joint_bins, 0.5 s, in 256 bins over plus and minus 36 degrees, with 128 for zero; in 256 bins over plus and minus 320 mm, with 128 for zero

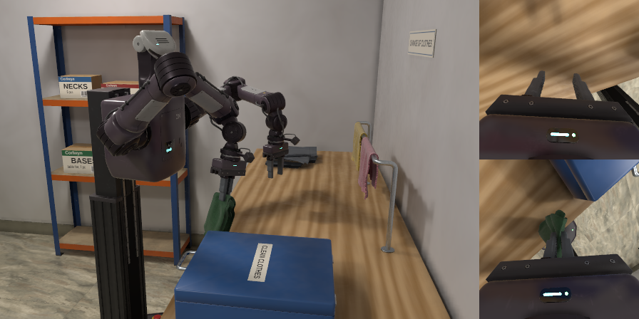R joints 131 16 -117 120 -69 34 33, 351 -81 196, -10 -19 -98, -44 -87 21, 8. L joints 127 68 -125 117 -83 11 114, 414 324 164, 0 0 -100, -37 -93 0, 54. Torso joints 685. Base. Camera 824 -1312 674, -31 91 -26, 95 32 0

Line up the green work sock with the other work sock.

110 117 119 104 129 124 142 19 128 128 128 128 128 128 128 125 128 128 128 128
